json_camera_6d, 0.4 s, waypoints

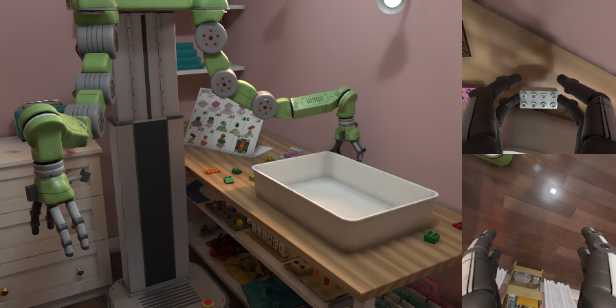R -383 184 977, 1 95 30, 75 19 -63, 126, tips 18 -74 147, 18 74 147, -18 74 147, -18 -74 147. L 465 28 1734, 14 94 31, 78 9 -62, 53, tips 19 35 147, 18 -34 146, -18 -37 147, -18 37 147. Base. Camera 627, -1 -95 -30
{"right": {"position": [-0.383, 0.184, 0.977], "rotation": [0.656, -0.237, 0.717, 0.755, 0.190, -0.628], "gripper": 0.126, "thumb": [0.018, -0.074, 0.147], "index": [0.018, 0.074, 0.147], "middle": [-0.018, 0.074, 0.147], "ring": [-0.018, -0.074, 0.147]}, "left": {"position": [0.465, 0.028, 1.734], "rotation": [0.610, -0.328, 0.721, 0.780, 0.086, -0.620], "gripper": 0.053, "thumb": [0.019, 0.035, 0.147], "index": [0.018, -0.034, 0.146], "middle": [-0.018, -0.037, 0.147], "ring": [-0.018, 0.037, 0.147]}, "base": [0.000, 0.000, 0.000]}

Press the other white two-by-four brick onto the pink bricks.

{"right": {"position": [-0.383, 0.184, 0.977], "rotation": [0.656, -0.237, 0.717, 0.755, 0.190, -0.628], "gripper": 0.126, "thumb": [0.018, -0.074, 0.147], "index": [0.018, 0.074, 0.147], "middle": [-0.018, 0.074, 0.147], "ring": [-0.018, -0.074, 0.147]}, "left": {"position": [0.432, 0.010, 1.782], "rotation": [0.108, -0.295, 0.949, 0.991, -0.039, -0.125], "gripper": 0.053, "thumb": [0.019, 0.034, 0.146], "index": [0.018, -0.034, 0.147], "middle": [-0.018, -0.018, 0.143], "ring": [-0.018, 0.018, 0.143]}, "base": [0.000, 0.000, 0.000]}
